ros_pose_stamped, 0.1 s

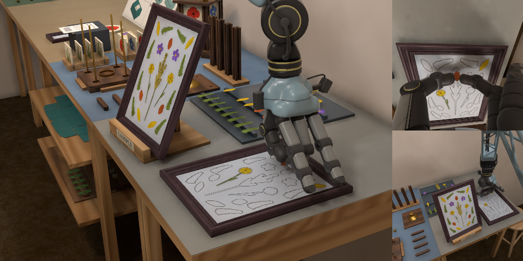R 730 -186 27, 0 -10 -99, 6 -99 10, 9, tips 0 -18 158, 30 118 163, 0 14 160, -30 118 163. Camera 252 -1013 560, 30 85 -44, 93 -36 -4
pose: {position: {x: 0.7301, y: -0.1857, z: 0.0265}, orientation: {x: 0.998, y: 0.028, z: -0.003, w: 0.052}}
gripper: {position: 0.0086}
thumb: {thumb_x: 0.0000, thumb_y: -0.0181, thumb_z: 0.1580}
index: {index_x: 0.0303, index_y: 0.1179, index_z: 0.1630}
middle: {middle_x: 0.0000, middle_y: 0.0138, middle_z: 0.1602}
ring: {ring_x: -0.0303, ring_y: 0.1179, ring_z: 0.1628}

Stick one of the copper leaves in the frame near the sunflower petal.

pose: {position: {x: 0.7306, y: -0.1848, z: 0.0172}, orientation: {x: 0.998, y: 0.015, z: 0.000, w: 0.054}}
gripper: {position: 0.0060}
thumb: {thumb_x: 0.0000, thumb_y: -0.0169, thumb_z: 0.1575}
index: {index_x: 0.0303, index_y: 0.1217, index_z: 0.1596}
middle: {middle_x: 0.0000, middle_y: 0.0123, middle_z: 0.1599}
ring: {ring_x: -0.0303, ring_y: 0.1184, ring_z: 0.1622}
